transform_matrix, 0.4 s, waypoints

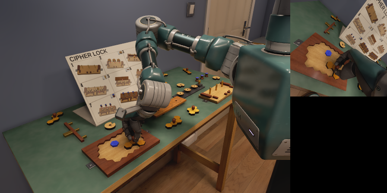R 397 -126 34, -3 -1 -100, 66 -75 -1, 8, tips 15 35 124, 24 58 125, 6 59 125, -10 41 64, -21 39 58. Base. Camera 328 431 461, 4 -90 -44, -100 -3 -3
matrix: 0.752 0.658 -0.035 0.397 0.658 -0.753 -0.015 -0.126 -0.036 -0.012 -0.999 0.034; gripper: 0.008; thumb: 0.015 0.035 0.124; index: 0.024 0.058 0.125; middle: 0.006 0.059 0.125; ring: -0.010 0.041 0.064; little: -0.021 0.039 0.058
base: 0.000 0.000 0.000

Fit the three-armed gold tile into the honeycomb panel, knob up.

matrix: 0.753 0.658 -0.034 0.396 0.658 -0.753 -0.015 -0.126 -0.035 -0.012 -0.999 0.034; gripper: 0.014; thumb: 0.015 0.031 0.124; index: 0.024 0.061 0.125; middle: 0.006 0.062 0.125
